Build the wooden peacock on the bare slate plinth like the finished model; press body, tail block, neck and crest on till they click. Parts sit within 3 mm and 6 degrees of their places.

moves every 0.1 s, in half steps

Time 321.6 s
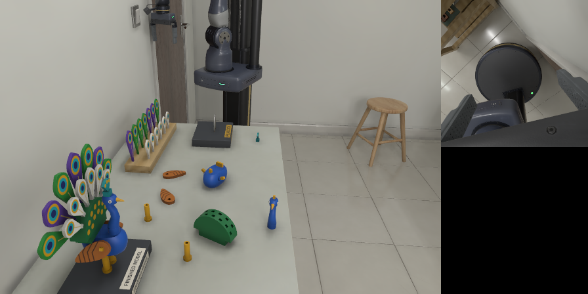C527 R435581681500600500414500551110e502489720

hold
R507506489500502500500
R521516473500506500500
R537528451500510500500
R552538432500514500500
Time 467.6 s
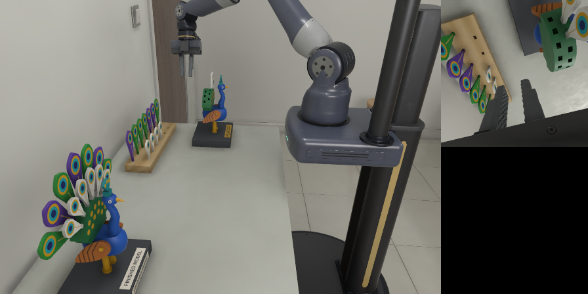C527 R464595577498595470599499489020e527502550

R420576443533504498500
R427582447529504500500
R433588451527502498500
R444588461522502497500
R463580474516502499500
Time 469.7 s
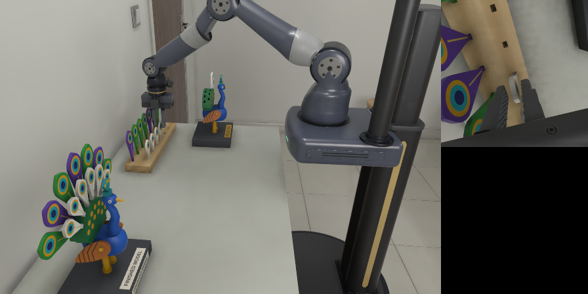C527 R441636556500600500599500486017e504523536

hold
hold
R502494501
R502474501
R502450501
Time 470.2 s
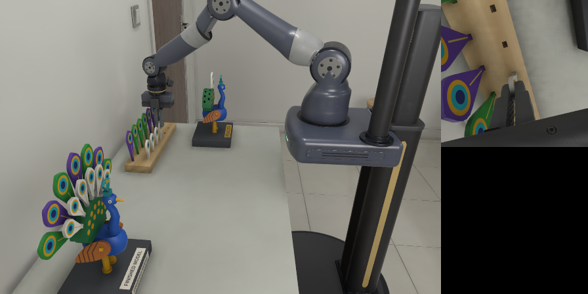C527 R442634556500600499599500486005e505522536

R507424502
R517406507496500501500
R534400517494498500500
R552400526492498500500
R566406532492498500500
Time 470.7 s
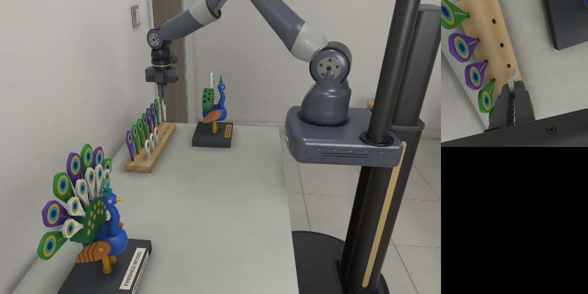C527 R448610560499600496599500487005e515506536

R576412537492498500500
R581422540489498499500
R586428543489498499500
R589436544490496501500
R591440544492496500500
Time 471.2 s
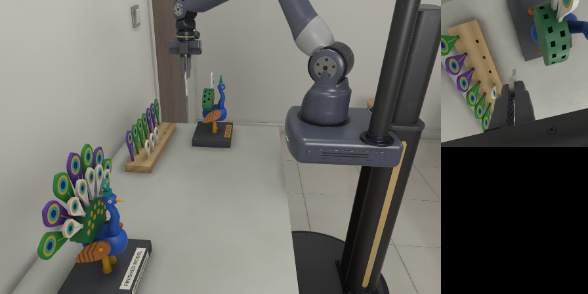C527 R470590571498599487599500489005e534491539

R595448544492498500500
R588462540494500500500
R568486530496500499500
R545506516498498499500
R521510506
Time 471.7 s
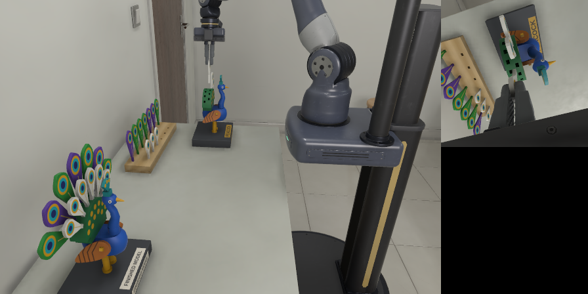C527 R489582580498598481600500491005e546485541

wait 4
R500500500
hold
hold
hold
R501508496
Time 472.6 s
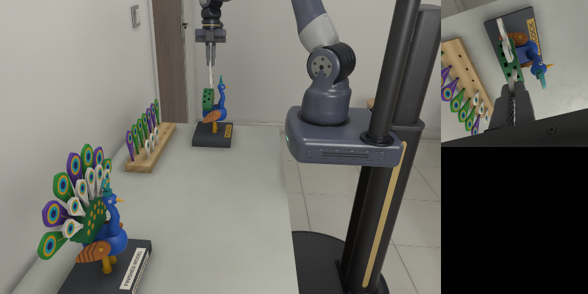C527 R490583581498598481600500491005e546485542

R500514494
R501514496
R501510498
R501508498
R501506498
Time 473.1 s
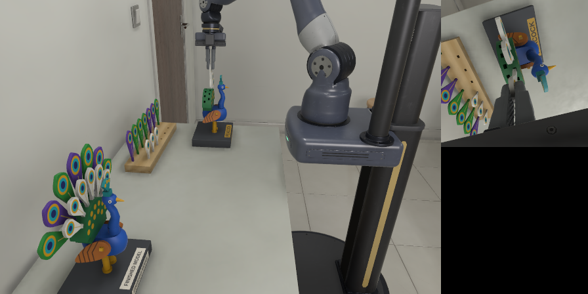C527 R490586580498598481600500491005e545486542

R501508498
R501510498
R501512498499502502500
R501516498
R503518497
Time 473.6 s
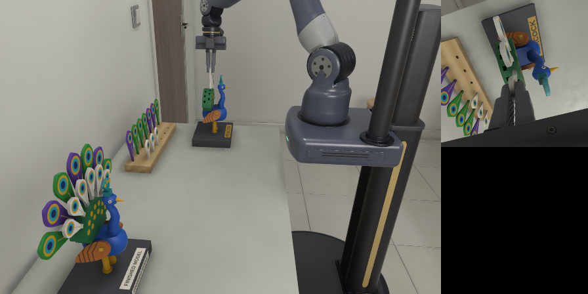C527 R490590579497598481599501490005e545487543

R503516495500502500500
R501512496
R501508498
hold
hold
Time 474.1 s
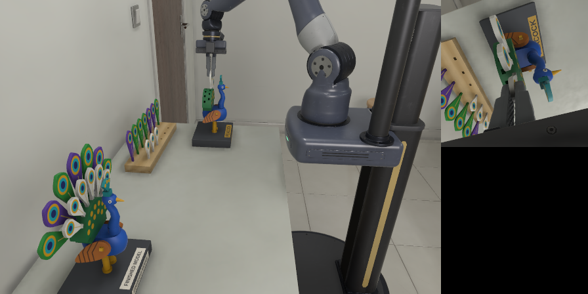C527 R490593579497598481599501489005e544487543

R500500500500500500515
hold
hold
hold
R502496499
